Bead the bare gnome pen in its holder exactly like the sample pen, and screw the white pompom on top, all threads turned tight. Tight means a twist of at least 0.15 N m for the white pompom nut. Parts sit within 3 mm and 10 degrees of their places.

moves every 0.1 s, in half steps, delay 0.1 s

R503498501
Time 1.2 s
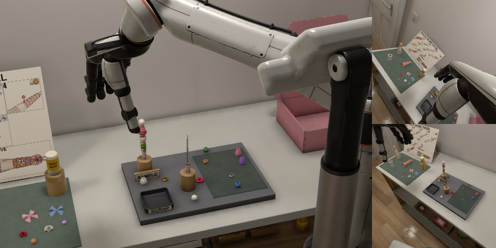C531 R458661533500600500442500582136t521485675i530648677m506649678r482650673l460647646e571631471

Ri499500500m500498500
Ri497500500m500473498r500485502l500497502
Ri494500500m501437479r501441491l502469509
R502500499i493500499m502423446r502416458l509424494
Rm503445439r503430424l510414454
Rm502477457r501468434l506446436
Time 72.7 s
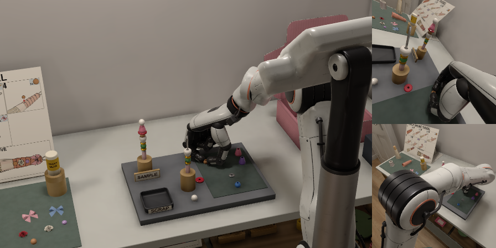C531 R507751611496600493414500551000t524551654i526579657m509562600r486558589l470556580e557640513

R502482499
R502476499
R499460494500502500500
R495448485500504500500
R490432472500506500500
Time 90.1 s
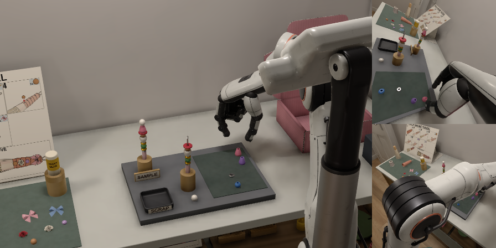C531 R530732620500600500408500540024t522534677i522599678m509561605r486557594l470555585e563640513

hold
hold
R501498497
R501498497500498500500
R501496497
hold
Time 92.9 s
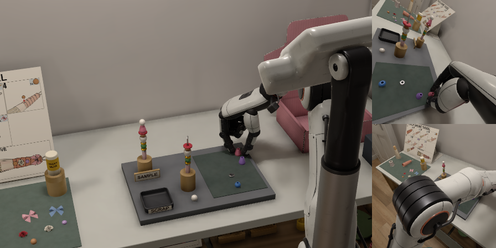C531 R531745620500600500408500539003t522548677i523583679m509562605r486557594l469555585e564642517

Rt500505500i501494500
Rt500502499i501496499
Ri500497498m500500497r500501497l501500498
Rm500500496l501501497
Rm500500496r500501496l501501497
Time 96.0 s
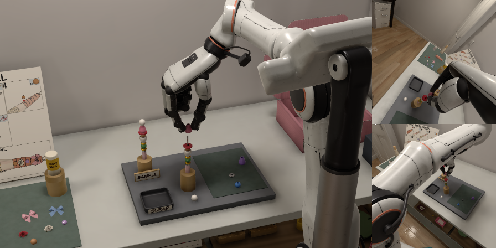C531 R495702583500600500402500481001t522548677i523581678m509562600r486558589l469556581e557634496

R499506498
R497512497
R497512499
R499508498
R501508497
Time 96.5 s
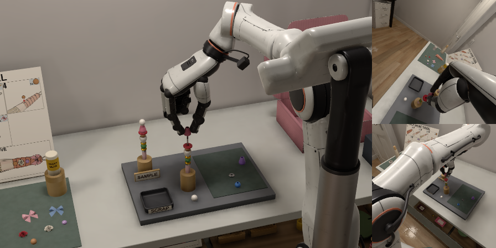C531 R495704583500600500402500481001t522548677i523581678m509562600r486558589l469556581e557634496

R502508499
R502508499
R502512499
R501514497
R501518497
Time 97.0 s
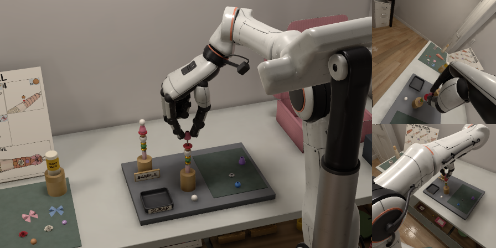C531 R495707583500600500402500481001t522548677i523581678m509562600r486558589l469556581e557634496

R502520499
R502518499i500499500r500500499
R501510497t500501500
Rt500499500i500501500r500500501
Rt500498500r500500501
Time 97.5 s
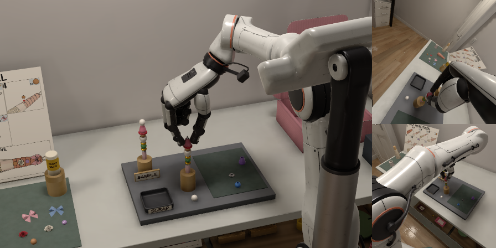C531 R495712583500600500402500481002t522548677i523581678m509562600r486558589l469556581e556634497

Rt500498500i500502500
R500498500t500497500i499503500
Rt500497500i499506500m500500501l500500501
Rt500499500m500500503r500500502l500500502
Rr500500503l500500502
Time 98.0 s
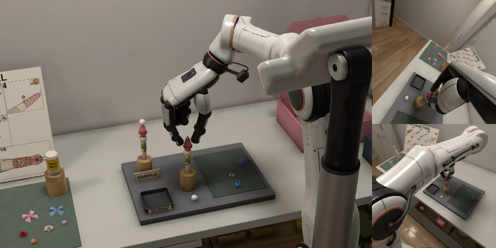C531 R494712583500600500402500481008t521544677i522585678m509562601r486558590l469556581e556634497

Ri500502500m500500503l501500502
Rr500499502l501500502
Rm500500502
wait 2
R504488489505492502500t500495500i499506500
R507482482511482504500t500489500i499511500
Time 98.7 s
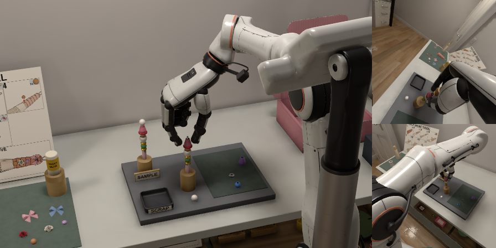C531 R495712583500600501402500480009t521545677i522588678m509562605r486557594l470556585e556634497

R510490474515476504500t500490500
R510508469518472505500
R511520467518470507500
R512528468517470508500
R512536468517468508500
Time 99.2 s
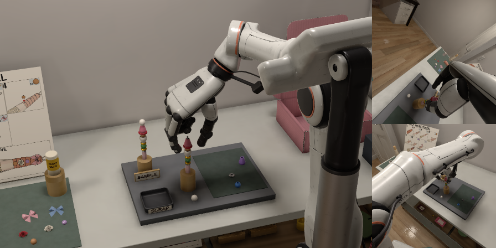C531 R497713576492598516410500457025t521534677i521598678m509562606r486557594l470556585e559632488

R514544468516468511500
R513554470513472510500
R512564477510478509500
R507562486504488505500
R505554496501496502500
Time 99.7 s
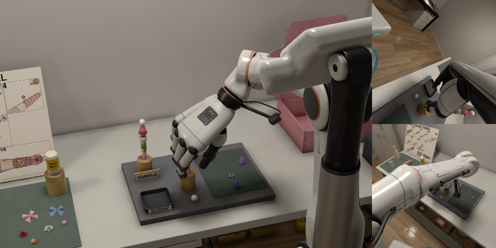C531 R499728570478594526424500435025t521534677i521598678m509562606r486557594l470556585e561632484

R502532499
hold
hold
hold
hold
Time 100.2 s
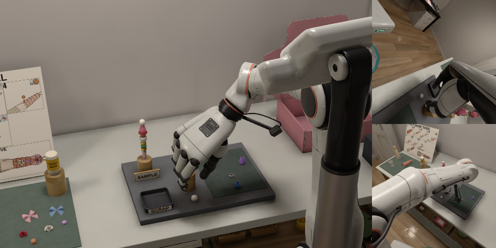C531 R499733569477594526424500435025t521534677i521598678m509562606r486557594l470556585e560632486

R500498500
hold
R501500502
hold
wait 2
R500510500t500506500i500495500
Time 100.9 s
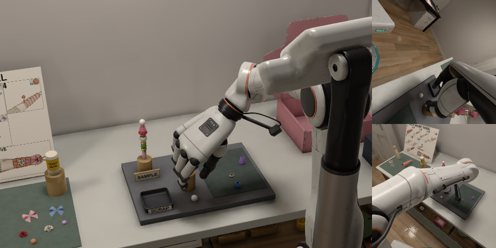C531 R499733570477594526424500435025t521534677i521598678m509562606r486557594l470556585e560632487

R500520500
R499526498t500506500i500495500
R501526497t500505500i500495500
R502524499t500504500i500495500
R502522499t500502499i500497499m499500499l500500499
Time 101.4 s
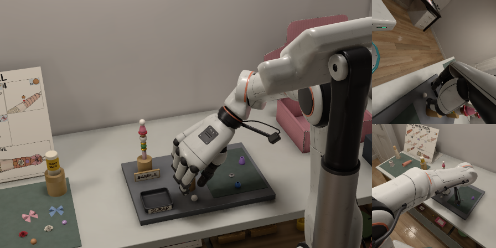C531 R499740570477594526424500435014t522542677i522592678m509562605r486557594l470556585e559632489

R502520499t500502499i500497499m500500497r500501498l500500498
R502520499t500501500i500499500m499500500r499500500l501500500
R502516499t500501500i500498500m500500499r500500499l501500499
R501510497i500499500m500500498r500500498l500500498
R499508498t500501500m500500496r500501497
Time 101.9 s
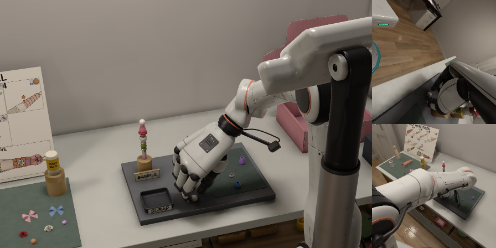C531 R499745570477594526424500435009t522544676i522588678m509562604r486557593l470556583e559633492

R500506500r500501497l500501498
hold
Rt499499501i499502501m500500503r500500503l500500503
Rt500503501i501498501m499499505r500499504l501499504
Rt500504500i501497500
Rt500505500i501494500
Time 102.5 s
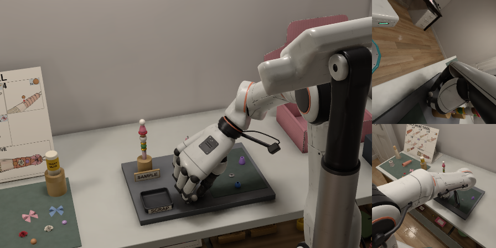C531 R499746570477594526424500435008t522546677i522588678m509562604r486557592l469556584e559633492

Rt500506500i500493500m501500500
hold
Rt500505500i501491499
Rt500501499i501495498
Rt500503499i501493498m500500498r500500499l500500498
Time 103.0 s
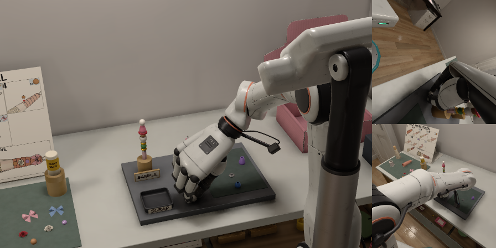C531 R499746570477594526424499435000t522552677i522584680m509561605r486557593l470555585e559633492

Rm500500497r500501497l500500497
R502502499m500500496
Ri501495499m500500497r500501497l500501498
hold
hold
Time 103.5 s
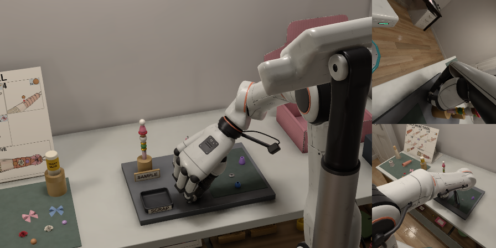C531 R499746570477594526424499435000t521552677i522582679m509562601r486558590l470556581e559633492

R502498499
R502494499
R502484499
R500476500
R500464500
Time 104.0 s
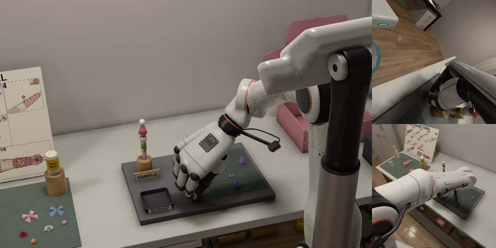C531 R499744570477594526424500435000t521551677i523582679m509562601r486558589l469556581e559633491

R502452499
R502436499
R501426502
R500416504
R499412507499498498500
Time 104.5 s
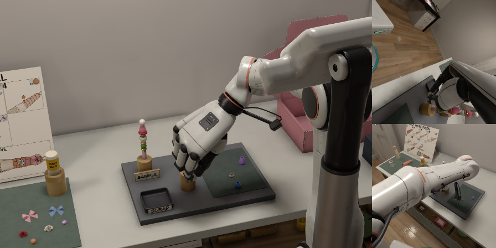C531 R499727570477594526424500435000t521551677i523582679m509562601r486558589l469556581e560632485

R496412515499496498500
R493416525498494501500
R492430536498492501500
R491448543500490500500
R490468546500490500500
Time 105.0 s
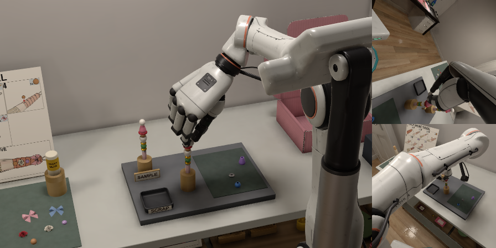C531 R497705576476594525428500431000t521551677i523582679m509562601r486558589l469556581e560632487

R491484539500492500500
R495494524
R499498507500498500500
hold
hold
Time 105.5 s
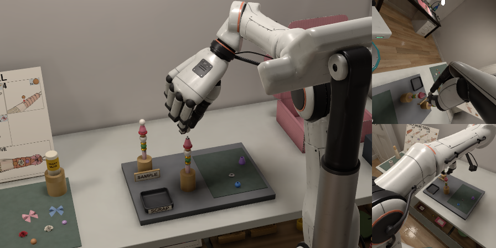C531 R496702583475594523432500427000t521551677i523582679m509562601r486558589l469556581e557634497

R501506497
R498510496
R499512498
R502508499
R502508499
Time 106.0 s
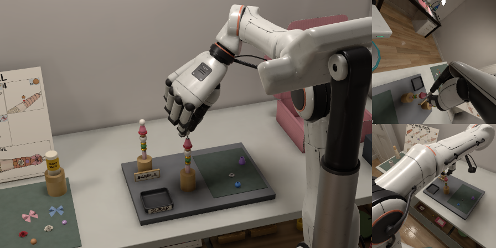C531 R495704583475594523432500427000t521551677i523582679m509562601r486558589l469556581e557634496

R501506497
R501506497
R502504499
hold
R502500499
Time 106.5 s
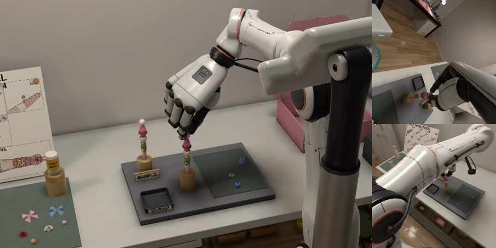C531 R495706583475594523432500427000t521551677i523581679m509562601r486558589l469556581e557634497

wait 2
Rt501506498m500500498r499500499l501500499
R499500498500504500500r499500498l501500498
R499500498500518500500m500501497r500500497
R498500496500536500500t502506498i501495498l500500498
R497500497502554499500t502507498i501494498m500500497r500501497l500501498
R495500498502562499500t502508498i500493498m500500496l500501497
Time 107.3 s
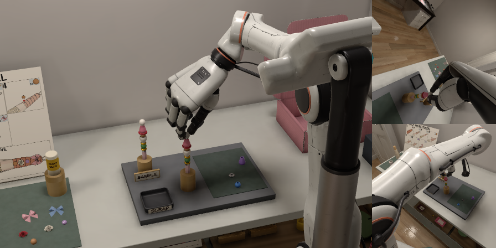C531 R495706583480594527419500441000t521552677i523581679m509563598r486558587l470557579e559633492

R495498498503568501500t502509498m500500496r500501497l501501497
R495500498503570501500t502510497i501492497m500500496r500501496l501501497
R495500498503566501500t502511497i501491497m500501496l500501497
R495500498504560500500t502510497r499501497
R497500499504554500500m500501497r499502498l500501498
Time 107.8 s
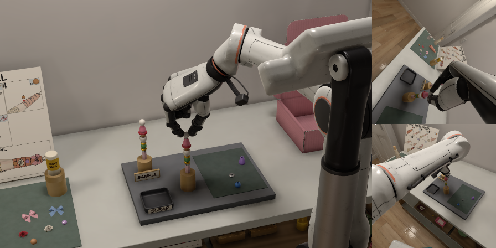C531 R494706583501595533400501500000t521552677i523581678m509563591r486559582l469559574e564631473

R497500499504548500500
R498500501504542500500
R497500499503540501500
R496500502503540501500
R496500502503540501500
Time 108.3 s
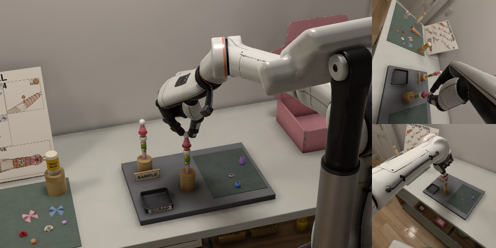C531 R494706583515594530410501543000t521552677i523581679m510564589r485561580l469559572e568631466

R498500501502538499500
R498500501502540499500
R496500502502544499500
R497500503501548497500
R498500505501558497500
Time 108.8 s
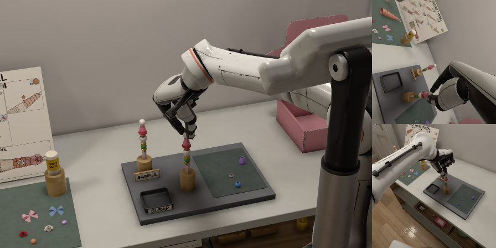C531 R494706583525594522434500575000t521552677i523581679m510564589r485561580l469559572e569631467

R498498505502566499500
R499498507501576497500
R500498509500582496500t503511497r500501499
R500498509502588495500
R501498508500590496500
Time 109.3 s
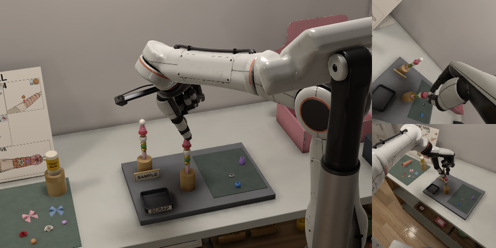C531 R494706584533594501497500600000t522552677i523581679m510564589r486561580l469559572e557631480

R503498507500588496500
R503498507500586496500
R505498507498584496500
R507498506497578497500
R508498503497570497500
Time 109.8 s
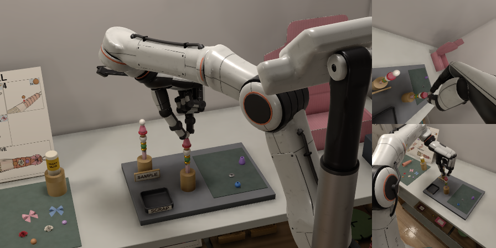C531 R494706584523594477571500571000t522552677i523581679m510564589r486561580l469559572e536639499

R507498501497560497500
R505498502497550499500
R504500500497536499500
R504502500497522499500
hold
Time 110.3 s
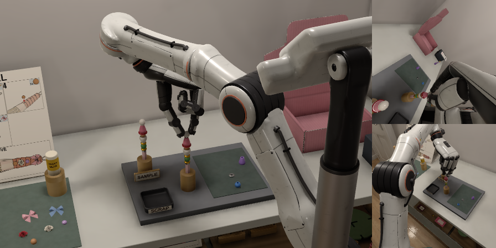C531 R494706584510594468595500531000t522552677i522581679m510564589r486561580l469559572e528648513

hold
Rt502507498i501494498
Rt501505499i501496499m500499502r500499502l501499502
Rm500499504r500498503l501499503
Rt500504499i500497499m500500503r500499502l501499502
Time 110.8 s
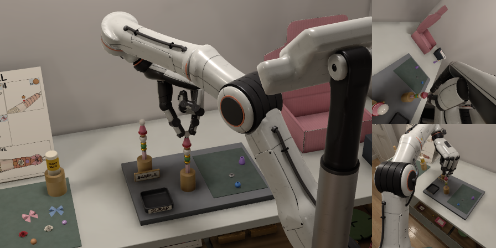C531 R494706584510594467596500529000t522552677i523582679m510563591r486561581l469559573e527649514

Rt500502499i500499499m500501499r500501499l500500499
Rt501500500i499500500m500500497r500501498l500501498
Rt501499500i500501500m500500497r500501498
Rt501498500i500502500l500501499
Rt501498500i500503500
Rt500495500i499505500m500500502r500499501l500499502
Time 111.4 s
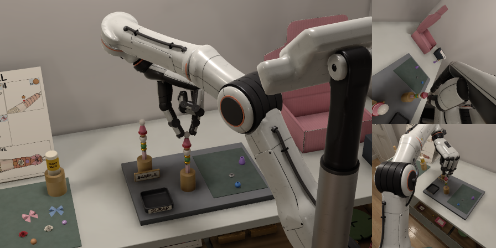C531 R494706584510594467596500529002t522550677i522583679m510564590r486561580l469559573e527650514

Rt499496500i499503500m499499507r500499502l500499502
Rt499498500m499499505r500497509l501498504
Rm499499510r500499506l502497508
R501498497500498500500t500499500i500501500m500501506r500499504l501499505
R501498497500490500500t500493499i500506499m500501505r500500503l500500502
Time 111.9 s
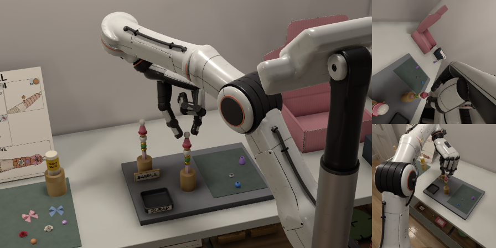C531 R494706584510594467596500529007t522546677i522587679m509562596r486558587l469557577e527649514

R501498497500478500500t500488499i500511499m500500503l500500502
R501498497503466501500t500490500m500500503r500500503
R499498498504456505500i499506500r500500503
R498498496506448508500m500499502l501500502
R500500496507444512500r500499502l501500502
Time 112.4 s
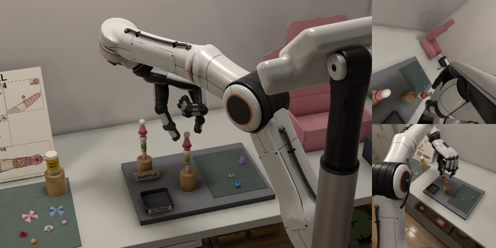C531 R495707584517594471585501552024t521535677i522598678m509563604r486558591l469556582e530645508

R502500495507438516500r500499502
R502500495506436519500m500500501l500499501
R503500497503432523500
R503500497502430525500
R505498498499428527500
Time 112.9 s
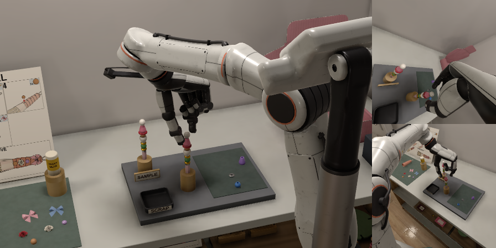C531 R494708584518597484541508591024t521534677i521598678m509562606r486557594l469555584e547634490

R505496498496428526500
R504496500494430522500
R504496500495436518500
R504496500497442512500
R503496501497444508500
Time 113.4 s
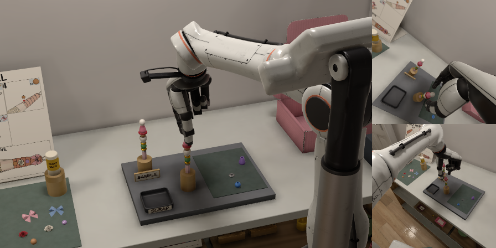C531 R494708584509599486473516595024t521534677i521598678m509562606r486557594l469555584e561631478

R500496500496446506500
R500498500498444505500
R501498497499442503500
R501498497499442503500
R501498497499438503500
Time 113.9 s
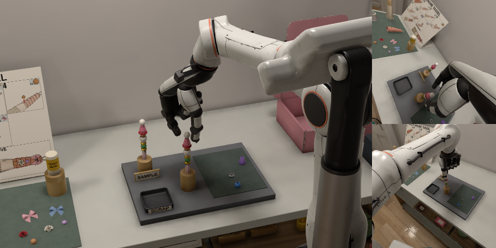C531 R494708584513599490427516566024t521534677i521598678m509562606r486557594l469555584e560631481

R501500497498434501500
R501500497498430501500
R501500497496430502500
R503498497496426502500
R502498495498424501500
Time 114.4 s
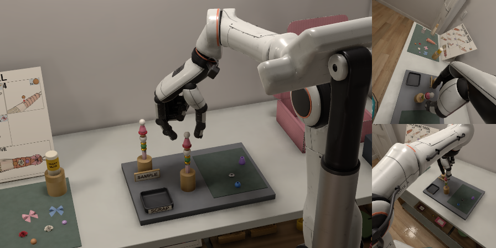C531 R494708584516599500402516509024t521534677i521598678m509562606r486557594l469555584e556633491

R502498495497420499500
R503500497497422499500
R503500497496428500500
R503500497495434498500
R504500498497444497500
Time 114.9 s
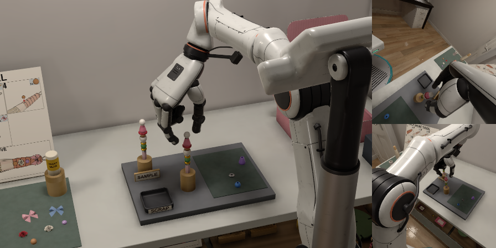C531 R494708583511599511421515441024t521534677i521598678m509562606r486557594l469555584e550638505

R504500498497456497500
R503498497498474496500
hold
hold
hold
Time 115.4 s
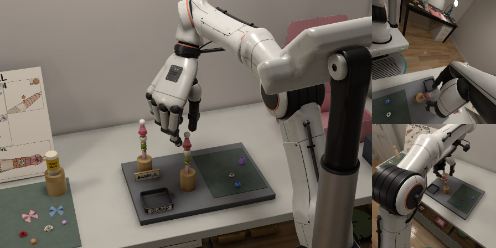C531 R494708583508599514445516418024t521534677i521598678m509562606r486557594l469555584e546641511

hold
hold
hold
R503498497
hold
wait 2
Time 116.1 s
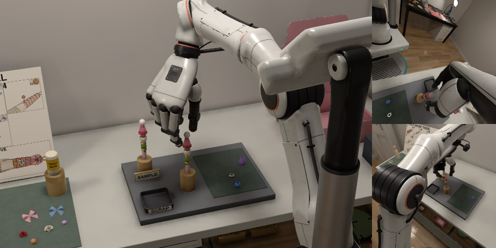C531 R494708583509599513445516418024t521534677i521598678m509562606r486557594l469555584e546641511

R504498498
R506498499t500504500i500498500
Rt500506500i500496500
Ri500496500
Rt500505500i500496500
Rt500505500i500496500
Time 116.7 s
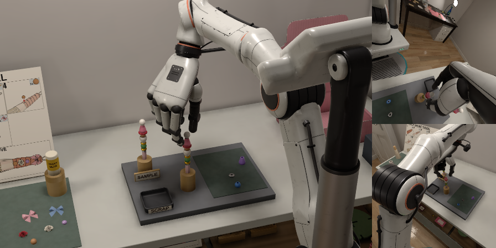C531 R495708583509599513445516418017t522540677i522595678m509562606r486557594l469555584e546641511

Ri500496500
Rt500504500i500495500
Rt500504500i500495500
Rt499505500i500495500
Rt499505500i500495500
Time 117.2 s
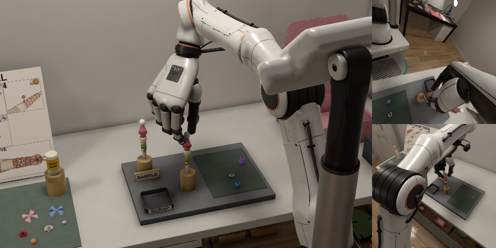C531 R494708583509599513445516418007t522547677i522588678m509562606r486557594l469555584e546641511

Rt500505500i501495500
Rt500505500i500495500
Rt500501500i500499500
Rt501506498i501494498m500500498r500500499l501500499
Rt501512496i502489496m500499495r500500496l501501496
Rt501516495i502485495
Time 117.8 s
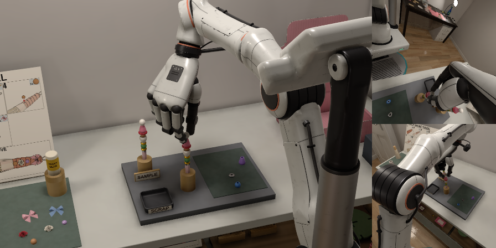C531 R494708583509599513445516418001t521551677i522584678m509562605r486557594l470555584e546641511

R501500497500502500500i502486495m500500495r500500496l501501496
R500500500500518500500t502515495m500500495r500500496l501501496
R500498500500536500500r500500496
R500498500501552502500m500500496r499501496l500501497
R498498501501564502500m500500496r499501496l500501497
